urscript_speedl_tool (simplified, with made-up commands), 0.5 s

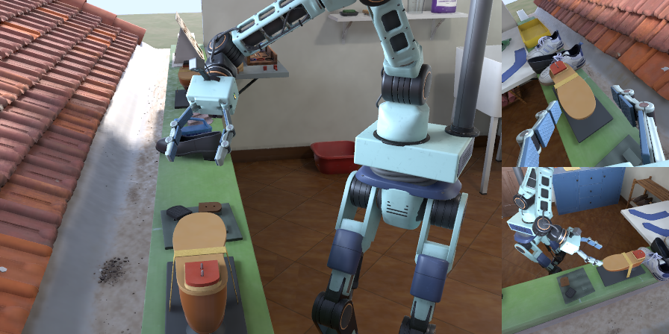R -116 371 948, -20 57 -80, -97 0 24, 90. Base. Camera 609, -1 39 92, 100 2 0

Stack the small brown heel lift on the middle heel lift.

speedl(in_tool([0.000, 0.000, 0.000, 0.00, 0.00, 0.00]), a=5)
rq_move(88)
set_base([-0.248, -0.159, -0.003])
